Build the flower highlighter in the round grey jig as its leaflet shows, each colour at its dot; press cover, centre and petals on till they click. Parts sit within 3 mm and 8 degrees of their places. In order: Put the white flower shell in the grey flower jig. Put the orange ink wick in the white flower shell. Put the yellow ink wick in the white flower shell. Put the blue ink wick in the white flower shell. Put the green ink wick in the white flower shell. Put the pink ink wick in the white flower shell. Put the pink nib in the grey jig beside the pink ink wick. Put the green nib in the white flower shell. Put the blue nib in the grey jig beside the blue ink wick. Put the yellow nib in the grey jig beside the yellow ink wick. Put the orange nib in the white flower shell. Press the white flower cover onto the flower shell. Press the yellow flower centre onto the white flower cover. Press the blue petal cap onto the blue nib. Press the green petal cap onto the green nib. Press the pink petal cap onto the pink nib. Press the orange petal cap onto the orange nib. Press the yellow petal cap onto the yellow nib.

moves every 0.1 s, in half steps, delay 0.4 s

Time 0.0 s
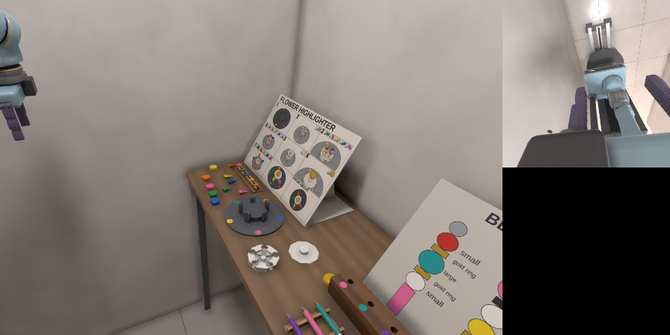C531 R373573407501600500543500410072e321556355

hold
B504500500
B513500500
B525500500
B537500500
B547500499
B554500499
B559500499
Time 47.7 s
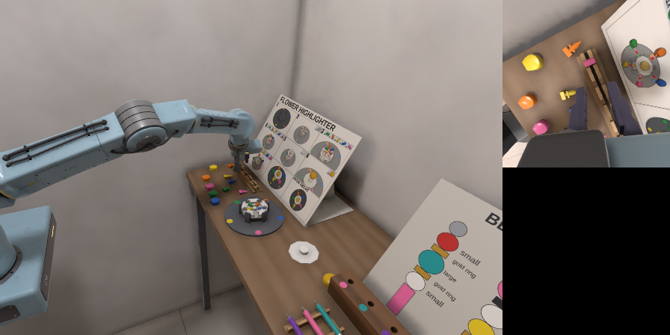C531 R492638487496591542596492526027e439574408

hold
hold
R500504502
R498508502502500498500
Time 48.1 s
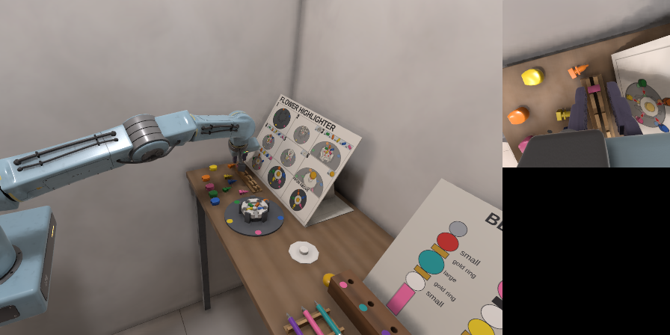C531 R491641494492589544592489538027e438583415

R498510500
R500508498
R500512500
R500512500
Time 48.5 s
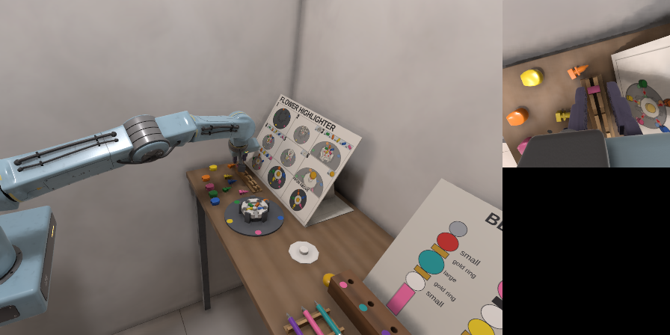C531 R491642494493589544592489538027e438583415

R502506500
R504504502500500500489
hold
hold
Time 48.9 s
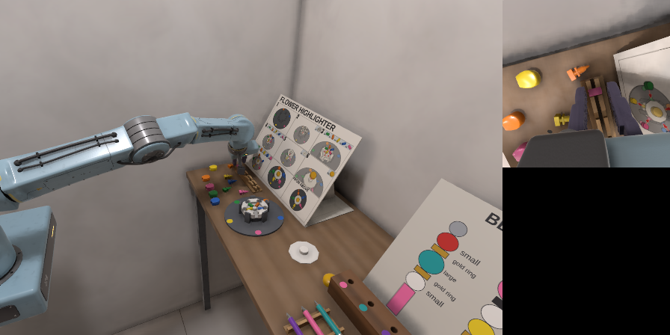C531 R491645494493589545592488538027e438584414

hold
R500500500
R500492500500500500497
R500482498
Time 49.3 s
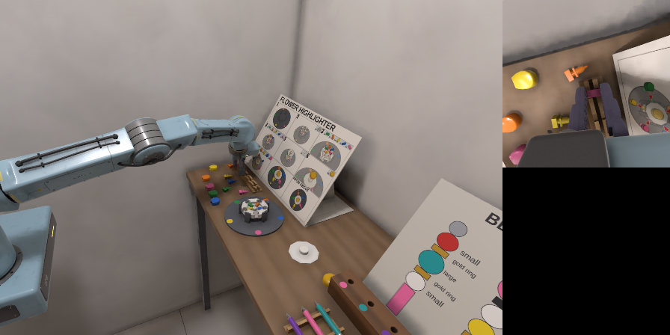C531 R491645494493589545592488538018e438585415

R503466486496510502500
R510454469492522507500
R516458441489542509500
R520474416485560509500
R525486402485572509500e500416442
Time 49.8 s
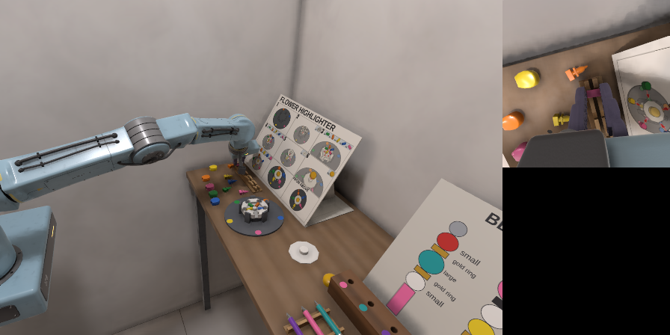C531 R491642494493589544592489537018e438581414

R525496398487578509500
R527500396488580507500
R527498396490580505500
R525498396494580500500
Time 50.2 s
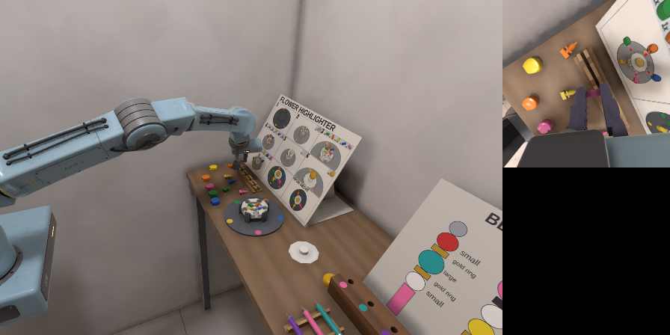C531 R494635482501592538600496509018e438568406

R527500396498580498500
R525498398502580496500
R525502400503578492500
R522506410503570492500
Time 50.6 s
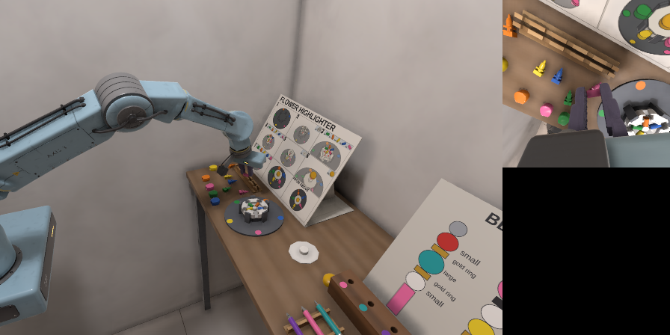C531 R500635459515595526587499450018e436553398

R519512426505558492500
R513514453504536494500
R506510477502518496500
R501506492
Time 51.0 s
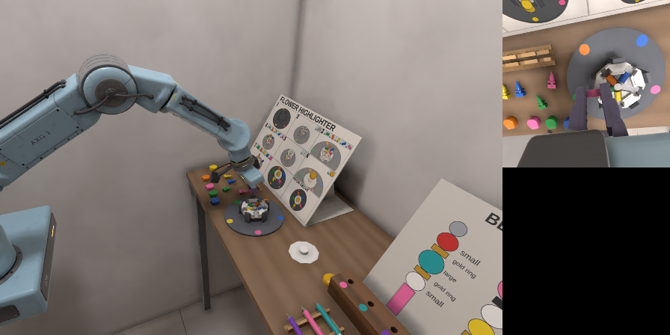C531 R506635434532594511536498407018e430542396

R500504498
hold
hold
R500504502
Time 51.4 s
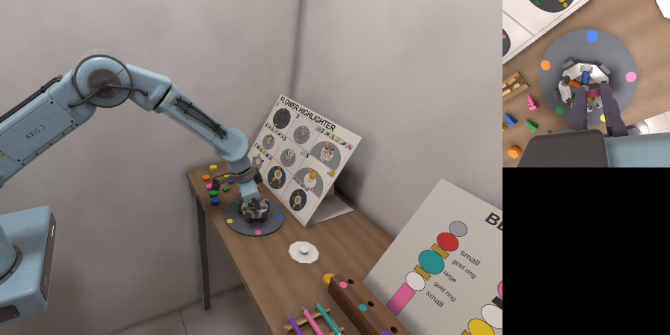C531 R509637425538592505513500401017e429542398

R502508502498500500500
R502510502
R500512500
R500512498
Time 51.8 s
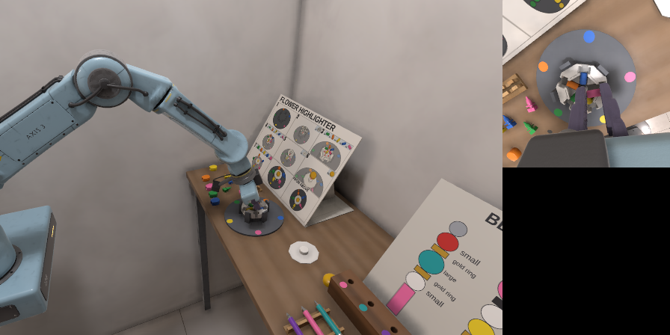C531 R509638425538592505513500401018e429542398

R500512500
R500508500
R500504500500500500503
hold
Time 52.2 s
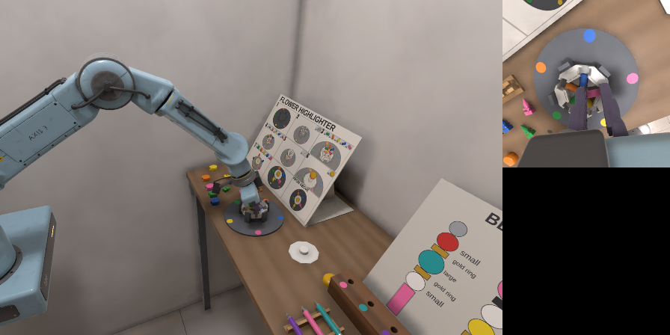C531 R509640425538592504513499401018e430544399

R500502500
hold
hold
hold
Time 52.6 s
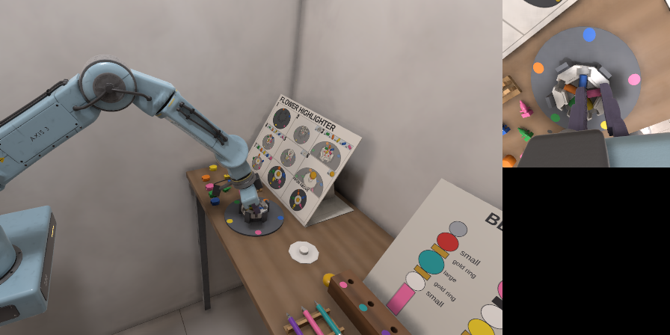C531 R509642425538592504513499401020e430545399

hold
R500498500
R500496500
R500488500
R498480504500500502500
R497468514500498506500
R494462530499496510496
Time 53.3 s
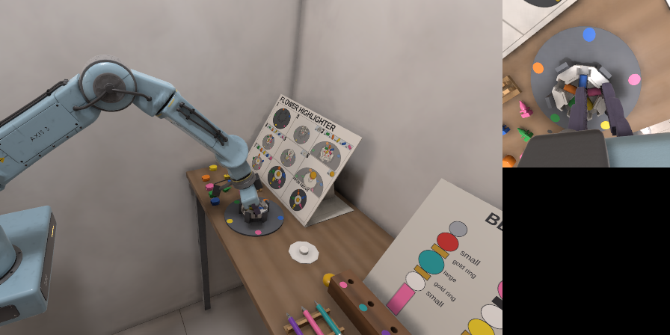C531 R509642425538592504513499401021e430545399

R486476557495494518500
R478498582494492527500
R477524594494490530500
R477542592494490530500
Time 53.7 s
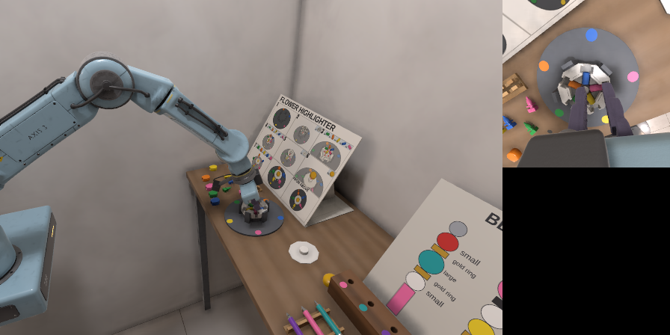C531 R509637426536593504513500401021e429543398

R478548586496490528500
R483544569498492522500
R489528541499496514500
R493514521499498508500
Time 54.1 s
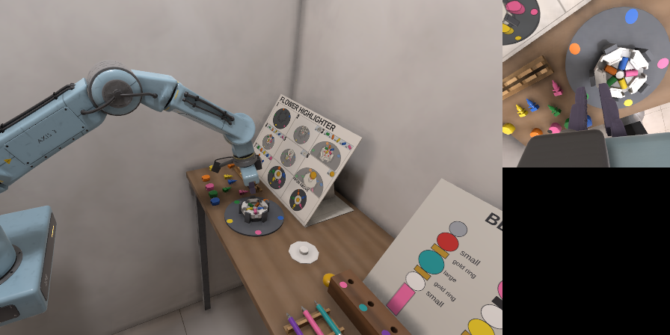C531 R505636442519598502519498402017e431551405

R499504508
hold
hold
hold
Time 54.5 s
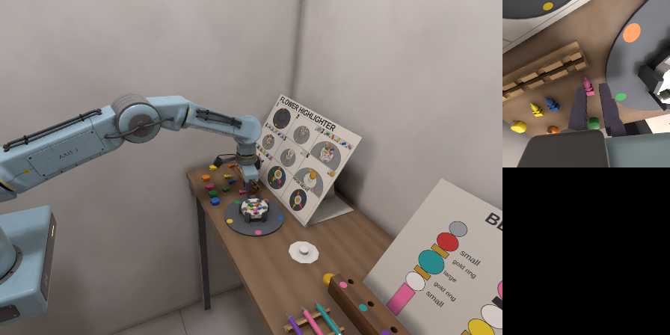C531 R501645457501600500525499403017e435572415

hold
hold
R500504500
R502510500500502500500
R502514500
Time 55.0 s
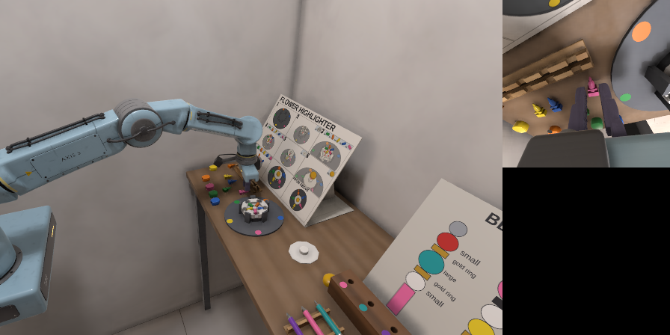C531 R501645458500600499525499403017e435572415

R502516498
R500516498
R500514500
R500510500
R500506498500500500492
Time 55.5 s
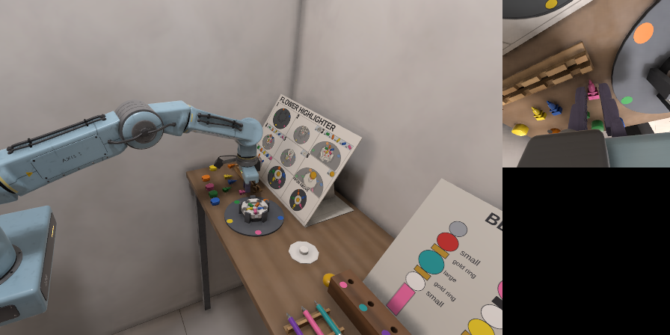C531 R501647458500600499524499403017e435574415

hold
hold
R500500500500500500497
hold
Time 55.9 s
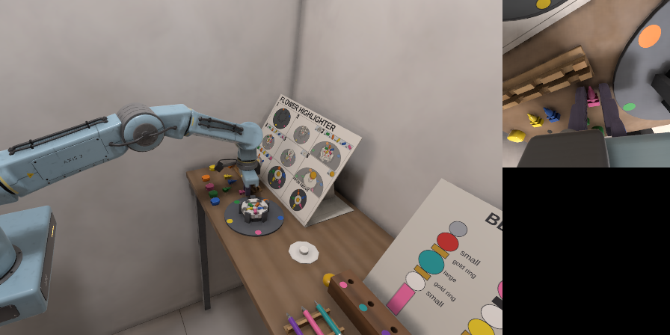C531 R501650457500600499524499403017e436575415

hold
hold
R500492500
R502478498500504500500
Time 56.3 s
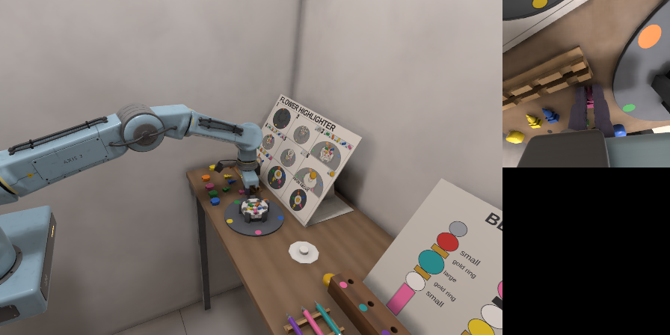C531 R501650457500600499524499403008e436575415

R503458484500518500500
R508444465500538500500
R512446439500566500500
R516460419500590500500
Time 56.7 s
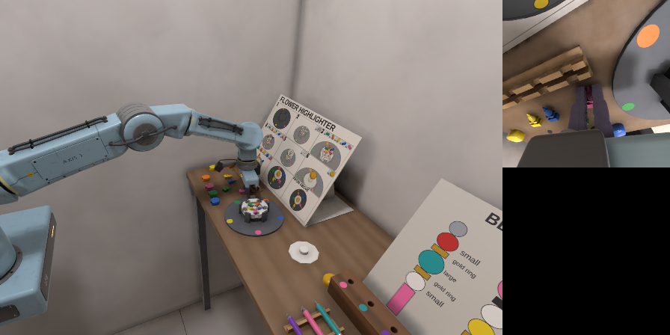C531 R501648457500600499523499403008e436574415

R519478408500600500500
R519492408500602500500
R520500410500602500500
R520500410500600500500
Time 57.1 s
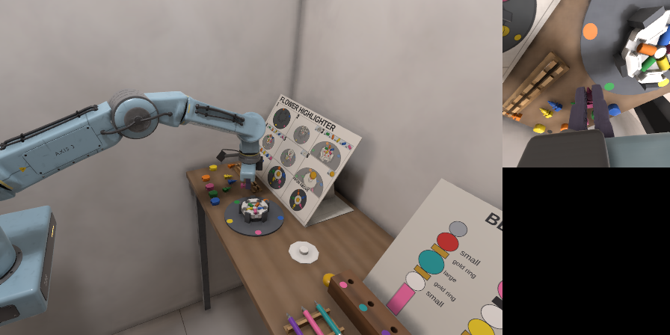C531 R503638447500600499486499401008e435565411

R516506419500592500500
R513512431500576500500
R509514455500550500500
R504512478498524500500
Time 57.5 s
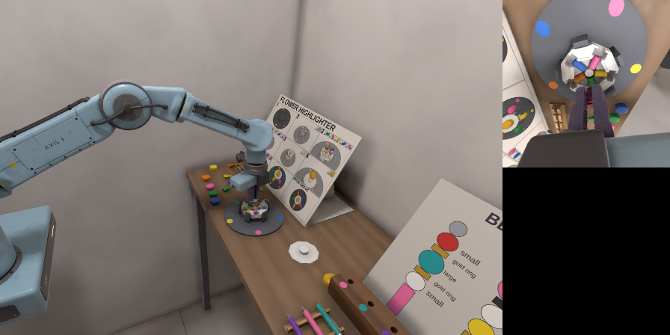C531 R508637427500600500420500440008e435557405

R502506494498508500500
R500502500500502500500
R500500500
hold
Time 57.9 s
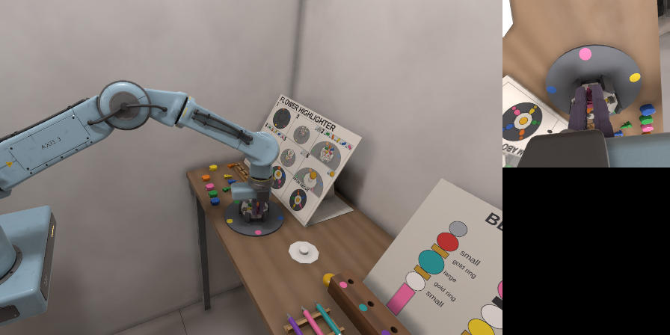C531 R510639414500600499401500486008e436557401

hold
R500504500502500500500
R498506500
R498508498502500500500
R498508500
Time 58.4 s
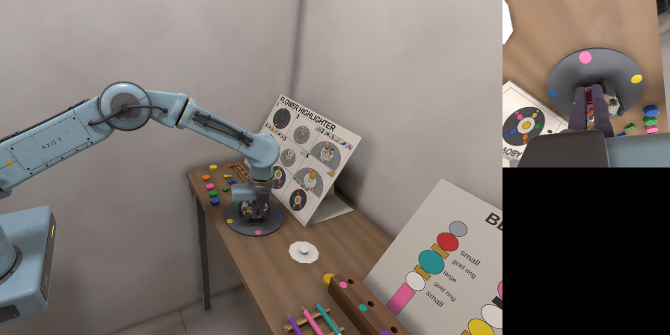C531 R510640414500600499401500487008e437557401

R500508500
R500506500
hold
hold
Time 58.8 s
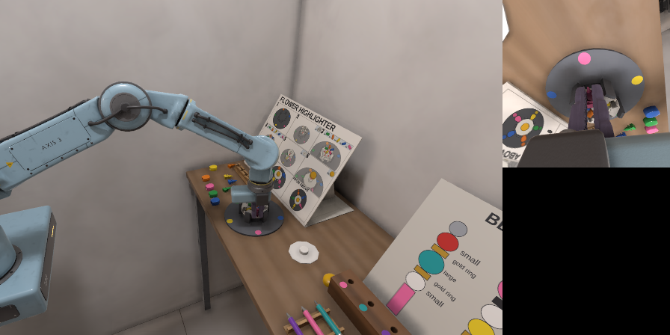C531 R510641414500600501401500487008e437557400

hold
hold
R500504500
R500506500
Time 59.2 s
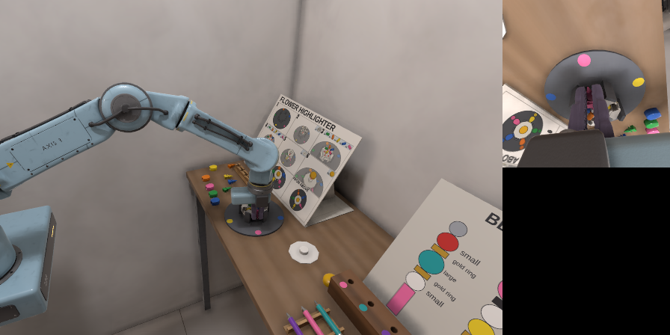C531 R510642414500600501401500487008e437557400

R500508500
R500508500
R500508500
R500506500500500500508
hold
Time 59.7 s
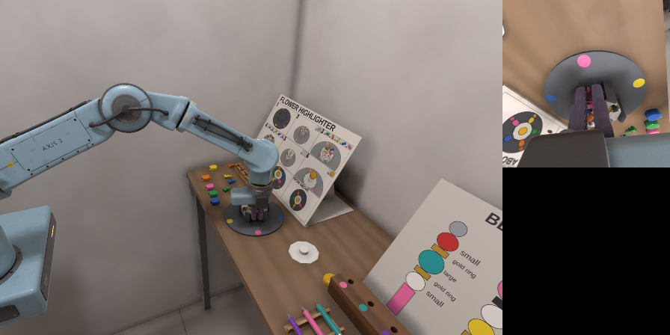C531 R510643414500600501401500487008e437558401

hold
hold
hold
R504498502
